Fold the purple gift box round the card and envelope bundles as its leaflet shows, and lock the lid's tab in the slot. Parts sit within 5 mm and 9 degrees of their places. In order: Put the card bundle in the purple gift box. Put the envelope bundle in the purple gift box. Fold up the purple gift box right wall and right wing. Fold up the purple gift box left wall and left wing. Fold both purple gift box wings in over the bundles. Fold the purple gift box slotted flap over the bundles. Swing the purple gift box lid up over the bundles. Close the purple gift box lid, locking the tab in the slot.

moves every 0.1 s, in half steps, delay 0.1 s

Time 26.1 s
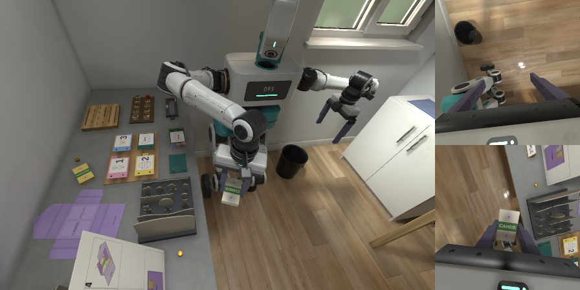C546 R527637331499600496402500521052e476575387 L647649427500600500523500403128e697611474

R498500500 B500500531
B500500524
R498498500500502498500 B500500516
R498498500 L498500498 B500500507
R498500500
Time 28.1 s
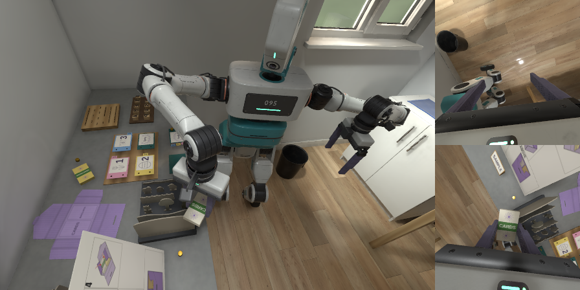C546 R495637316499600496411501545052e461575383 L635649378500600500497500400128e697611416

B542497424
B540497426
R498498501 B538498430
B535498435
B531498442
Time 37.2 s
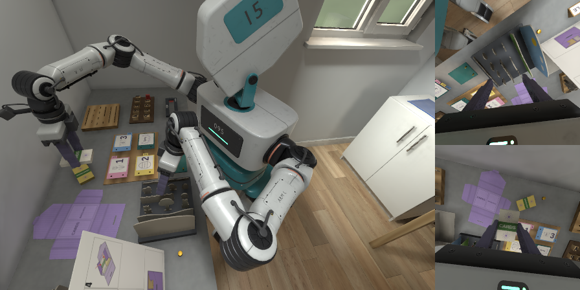C546 R395636357496600499474500597052e422575428 L466646343473596496484491402084e521595282

L396530478506478514500e472538517
L397534474507478512500
L398540470507480512500
L403544467507482512500
L409550463504486509500
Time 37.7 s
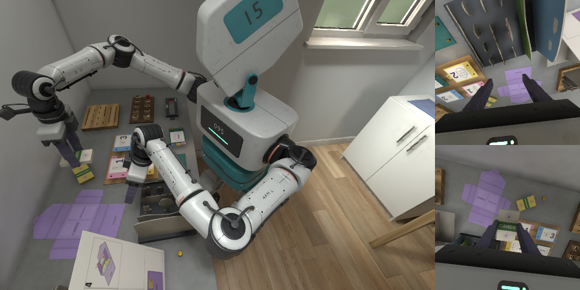C546 R395636357496600499474500597052e422575428 L438655339464593496505497400084e513603288

L414558460502492507500
L418564459501496504500
L424568459
L435570466e481532530
L450570473
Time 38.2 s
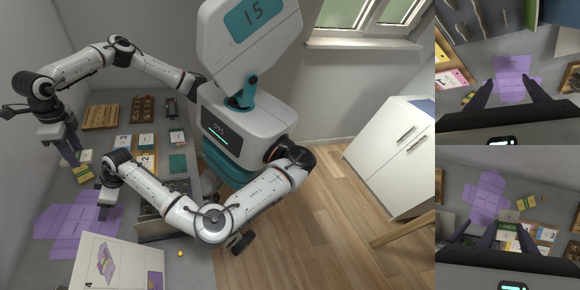C546 R395636356496600499474500597052e422575428 L415671329460592495513500401084e507613295

L468564480
L483552487
L494536492
L499522498
L501520504500494500500
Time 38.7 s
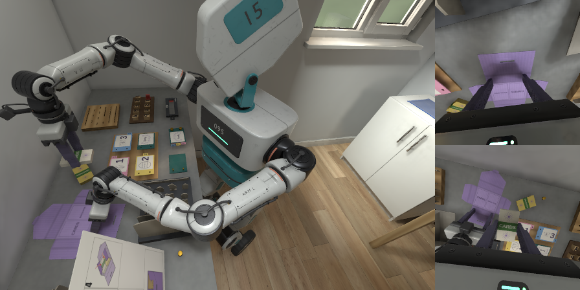C546 R395636357496600499474500597052e422575428 L407685325460591495513500401084e504620301

L504520514500488500500
L506520529499484502500
L508520544501482504500
L510520551498484506500
L513520548498488506500
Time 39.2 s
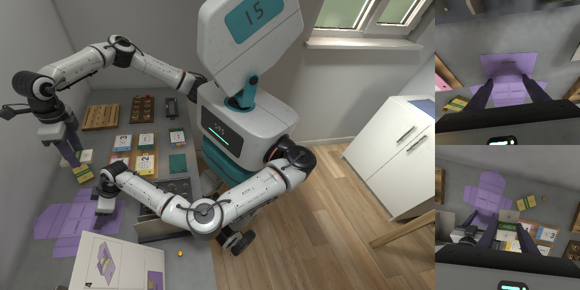C546 R395636356496600499474500597052e422575428 L407684330456589489523500403084e503620302

L510520538498494508500e495504509
L508520529498500508500
L507520519499504504500
L507520512502506499500
hold
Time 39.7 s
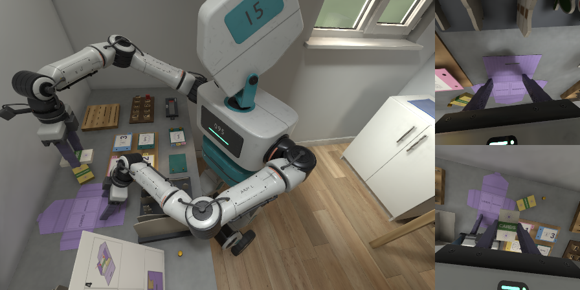C546 R395636356496600499474500597052e422575428 L408684337448584483529499404083e503620303

L505520510
hold
hold
R498520464 L505520510502496494500
R499542427 L505520510501490496500
R499560410 L506520508503486497500
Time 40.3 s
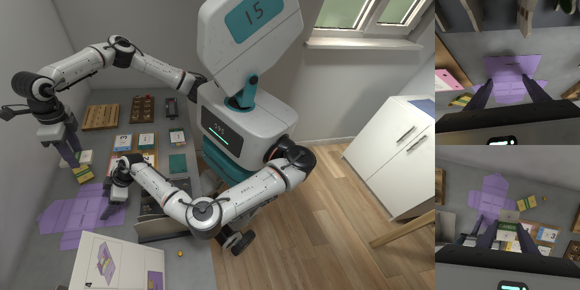C546 R395638354496600498474501597052e422575425 L408684337448584483530499405083e502620303

R499570412 L506520508503484497500
R498580420 L507520512502486494500
R499588431 L507520512502490494500
R499596446500498500500
R498598458 L505520506503500497500
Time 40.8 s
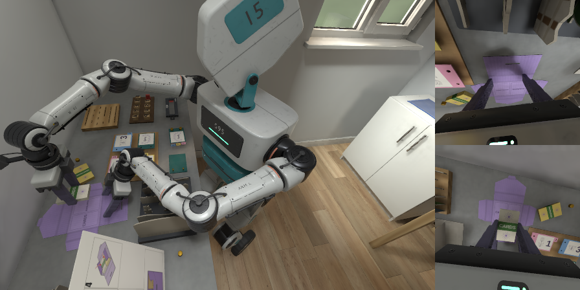C546 R396658331497600499474500597052e424587402 L409684339450584477541499409083e500620307

R496588472
R496568484
R498536493
hold
hold
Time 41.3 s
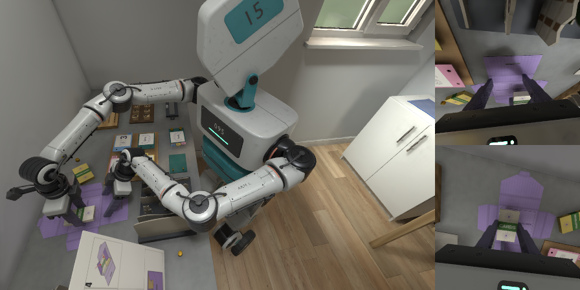C546 R396678325497600499473500596052e425598394 L409684339450584477541500409083e500620307

hold
hold
hold
R498502501
hold
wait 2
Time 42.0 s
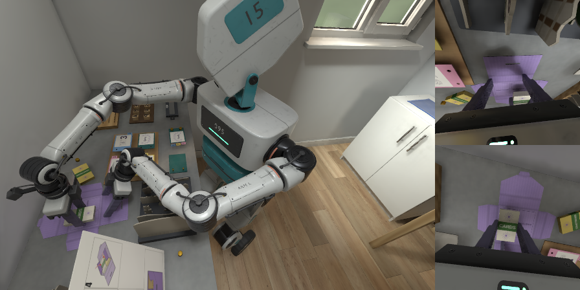C546 R395677325497600499473500596052e425598394 L409684339450584477541500409083e500620307

R502516499
R504532499500498500500
R502534499
R500528500
R500520500
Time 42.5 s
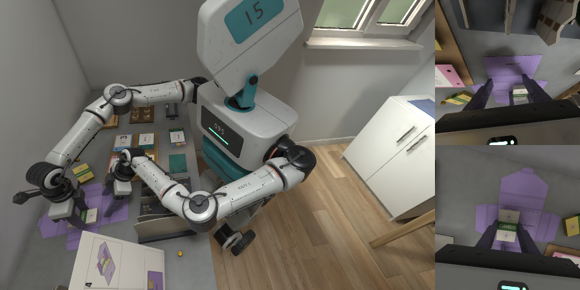C546 R396683324497600499472500596052e425601394 L409684339450584477541500409083e500620307

R500512500500500500514
R498506499
hold
hold
hold
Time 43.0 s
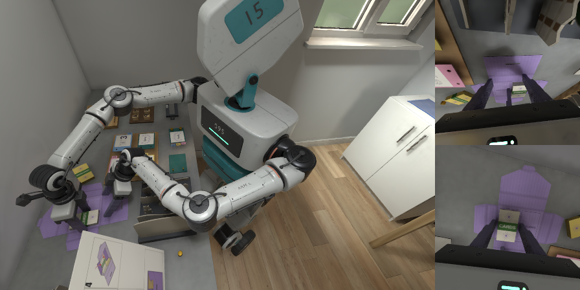C546 R396685324496600499472500596066e425602394 L409684339450584477541500409083e500620307

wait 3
R495480511500504500500
R486458525498510499526
R476452547499524498500
R465462569499540498500 L503520503
R458476586499556498500
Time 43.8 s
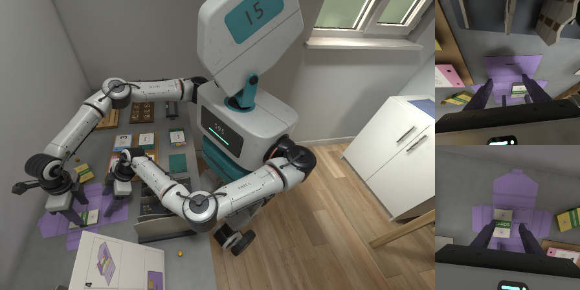C546 R394678330497600499482501598066e422597400 L409684339450584477541500409083e500620307

R453488595501566496500e481476578
R452498599501570496500e485480573
R450504598501570496500
R453512595499568496500
R457518590501562496500e489518566
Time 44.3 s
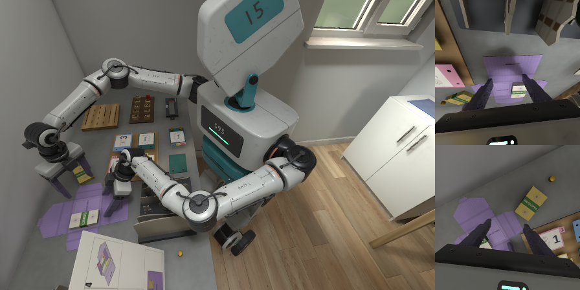C546 R381674356498600499541501591092e417591421 L409684339450584477541500409083e500620307

R464522573502548499500e493520552
R472524552502532499500
R484516527500516500500
R493506508500504500500
hold
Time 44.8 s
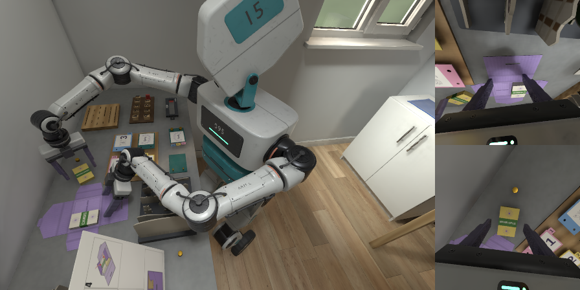C546 R373679373500600499574500568092e415595433 L409684339450584477541500409083e500620307

hold
hold
hold
R498518499
R498534499
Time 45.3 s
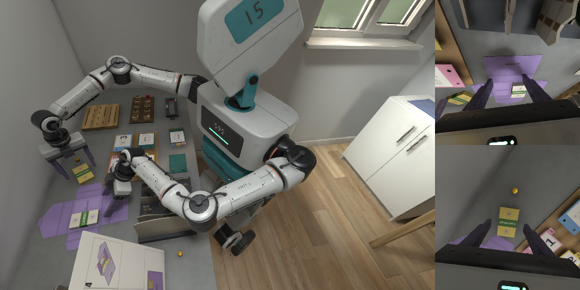C546 R373679373500600500573500568092e415595433 L409684339450584477541500409083e500620307

R498534501
R498524499
R500514500
R500506500
hold
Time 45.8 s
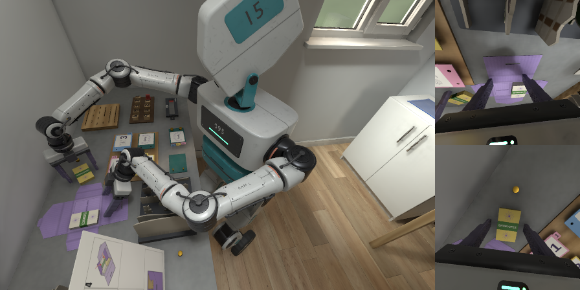C546 R373686373500600500573500568092e414598433 L409684339450584477541500409083e500620307

R498502499500500500461
hold
hold
hold
hold
hold
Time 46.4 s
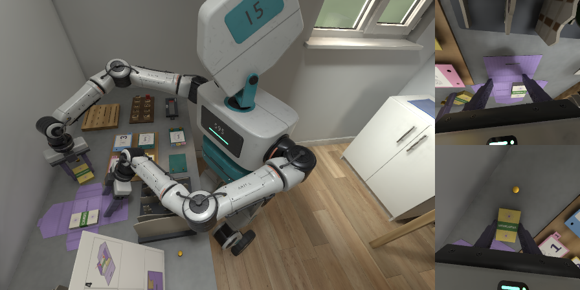C546 R373686373500600500573500568056e414598433 L409684339450584477541500409083e500620307

hold
R498502499501500498496
hold
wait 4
R505476491500492500500
R511452478500482500500
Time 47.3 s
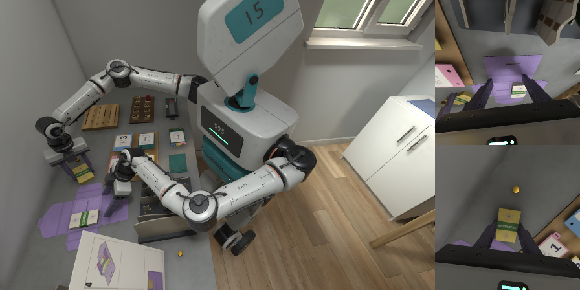C546 R373685373500600500573500569056e414598432 L409684339450584477541500409083e500620307

R521448458500464500500
R532460441500444500500
R540474426500428500500
R544488421500418500500
R545502419500416500500
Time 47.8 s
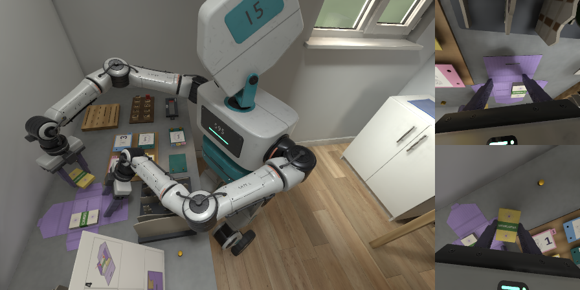C546 R382674358500600500531500595056e416593425 L409684339450584477541500409083e500620307

R541514423500422500500
R533522437500438500500
R524524455498456499500
R511514476498476499500
hold
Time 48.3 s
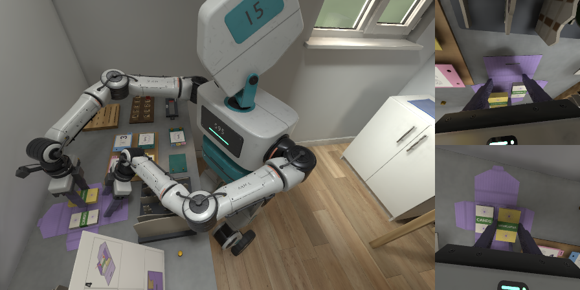C546 R391678341500600500473500596056e418597411 L409684339450584477541500409083e500620307

hold
R498502501
hold
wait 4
R498516501
R498530501501500498500
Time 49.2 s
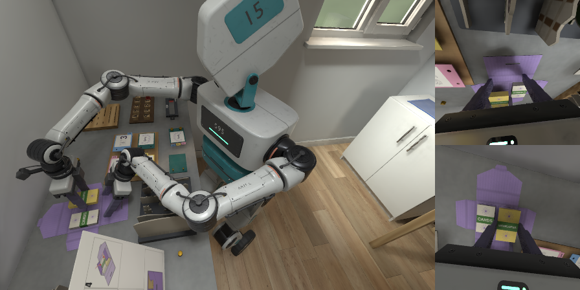C546 R391678341500600500472500596056e418597410 L409684339450584477541500409083e500620307

R498534499
R501528498
R500518500
R500512500500500500510
R498508499500500500504
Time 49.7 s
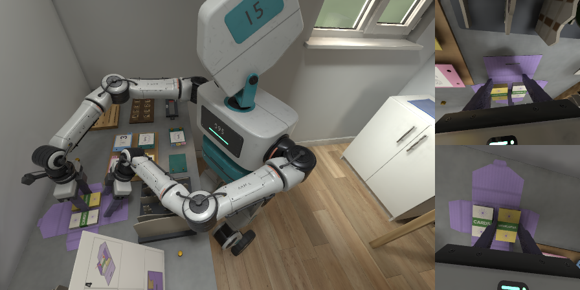C546 R391685341500600500472500596056e418601410 L409684339450584477541500409083e500620307

R498504499
hold
hold
hold
R498500499498500499500
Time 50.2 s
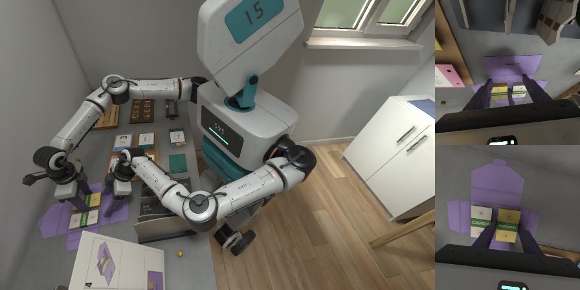C546 R391685342500600500472500596060e418601409 L409684339450584477541500409083e500620307

R498498499490500497500e494492519
R498496499483500495500
R498496501477502493500
R498496501476502491500
R500496500476500491500
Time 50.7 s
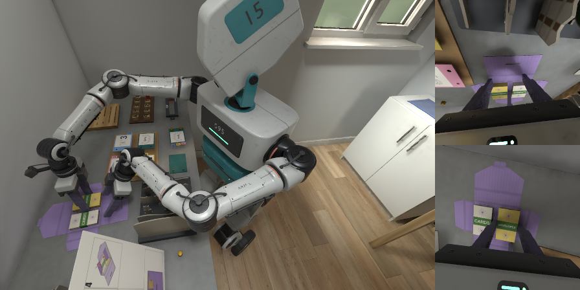C546 R391684342504599486473514595060e416600417 L409684339450584477541500409083e500620307

R499496498479500494500
R502500494487500496500
R503502488
R505504483
R503504484
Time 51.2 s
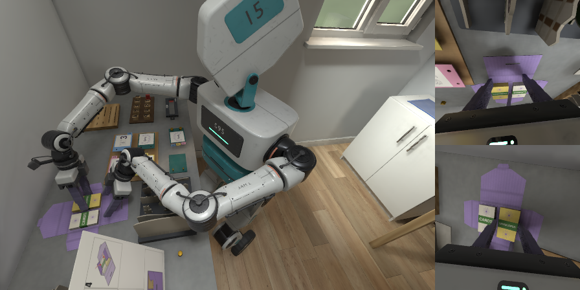C546 R392683340508596474474527593060e414602426 L409684339450584477541500409083e500620307

hold
hold
R498502501
R496498505
hold
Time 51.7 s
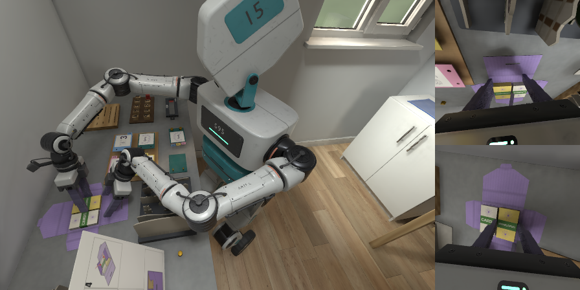C546 R392683339508596474474527593060e414603425 L409684339450584477541500409083e500620307

hold
hold
R494486513504500501460 L503506503
R489474530512500503460 L503494503
R483478551519500506460 L503490497501510498500
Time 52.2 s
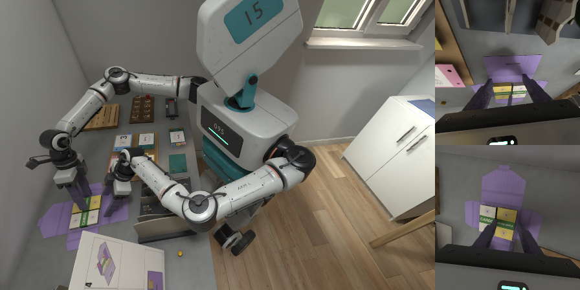C546 R391680342507597476474525593060e414602426 L409684339451584478541500409084e500620307

R477492570527500508500 L500492485500520500500
R474508580527500506500 L499502481501520498500
R476520581526500505463 L498506485501516498500
R480532567517500505500 L498512491500510500500
R486536546510500503500 L499516496
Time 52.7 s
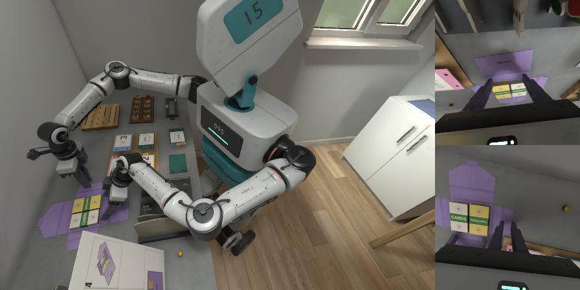C546 R385681361501600498473502596020e414598429 L409684336449585485527500404084e503620302

R493532525 L501516498
R497524510 L501518498
R498514501
hold
hold
R500508494
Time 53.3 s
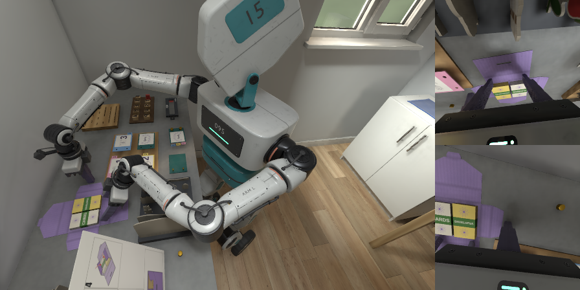C546 R384686366500600500473500596000e414600431 L409684336448584485527500404084e504621301

R501506490500498500500
R502506486
R503504484 L500518500
R501500488
R500494494
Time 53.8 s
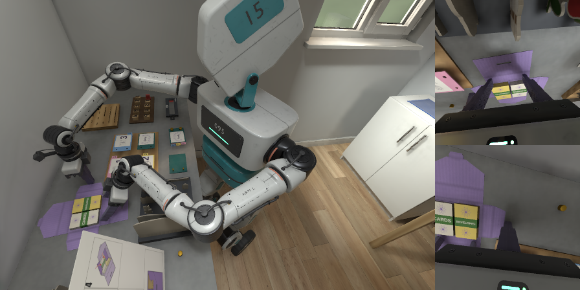C546 R384686365500600501472499596000e414600430 L409684336448584485527500404084e504621301

R498492499
R497498503
R497506503
R498512499
R500510494e501494490
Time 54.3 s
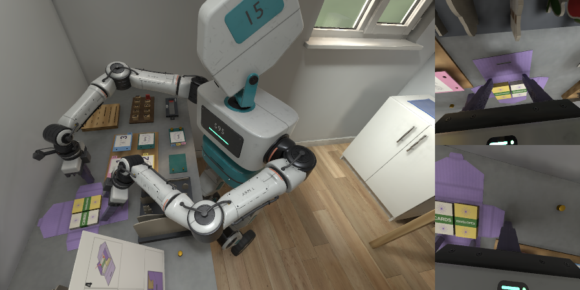C546 R384686365500600500472500596000e414600431 L409684336448584485527500404084e504621301

R501502490e500494485
R501494488
R502482492
R502472486
R503472482
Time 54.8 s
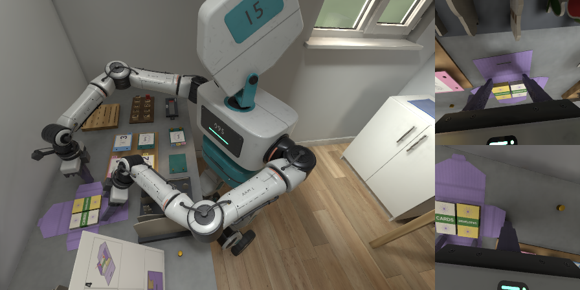C546 R384684364500600501472499596000e414598430 L409684336448584485527500404084e504621301

R505476476
R508482471
R508488471
R507498475
R501516488
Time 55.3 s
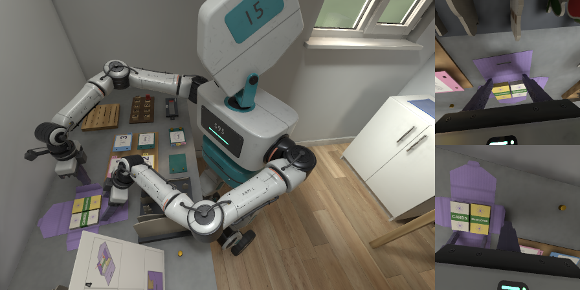C546 R386678358500600500472500596000e415596426 L409684336448584485527500404084e504621301

R497534503
R496540505
R498536499
R500524494
R498508491
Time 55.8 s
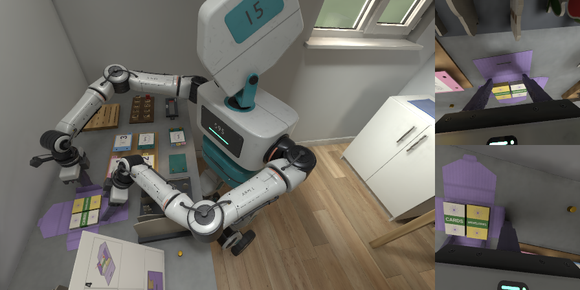C546 R386686358500600500472500596000e415599425 L409684336448584485527500404084e504621301

R500496492
R500488492
R501482490
R502482486
R503482482
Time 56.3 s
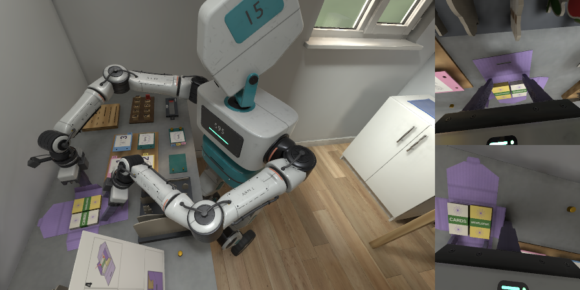C546 R386683356500600501472499596000e415599423 L409684336448584485527500404084e504621301

R507484477
R508492473
R508500471
R505504474
R504504480
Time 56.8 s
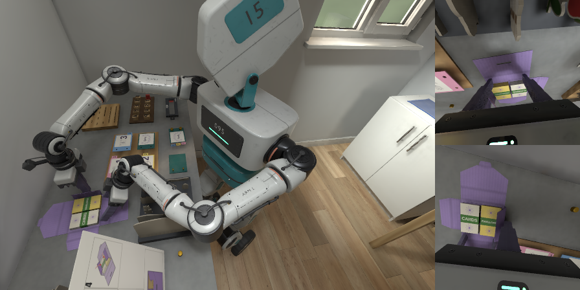C546 R388680350500600500472500596000e416598419 L409684336448584485527500404084e504621301

R501502490
R499496496
R501476490
R502456478499500502500 L501516498501500498516
R508456459498500506500 L501504498e498494501
